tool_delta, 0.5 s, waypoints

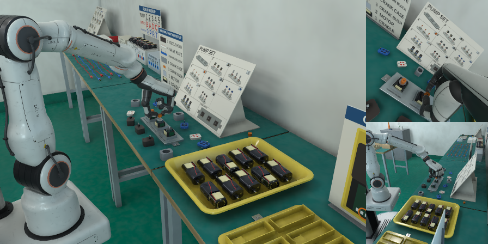R -104 529 1202, 0 100 0, 90 0 44, 2, tips 24 50 155, 25 83 157, 9 63 93, -15 59 83, -31 58 76. Base. Camera 585, -1 42 91, 100 2 0

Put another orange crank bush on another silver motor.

R500499512500500500498t500503499i500497499m500500500r500500500l501500500 B500500500
